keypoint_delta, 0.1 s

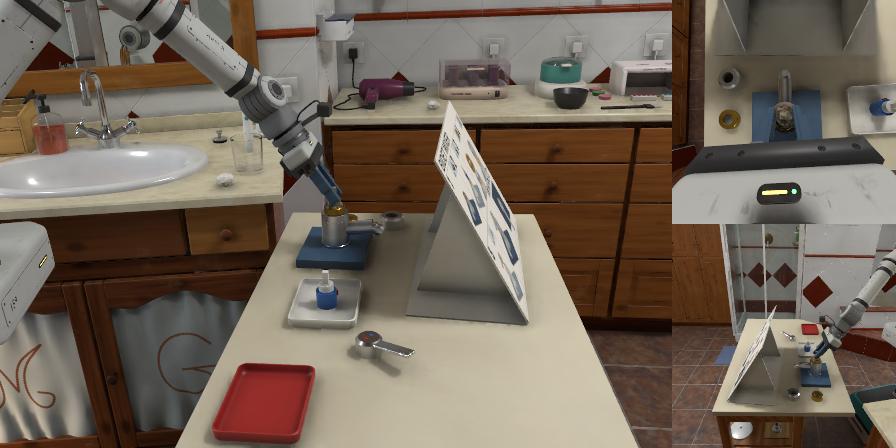R -22 409 1110, 55 83 -6, -11 0 -99, 23. Camera 533, -2 39 92, 100 4 0

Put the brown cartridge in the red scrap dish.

R500488499499501490501501510
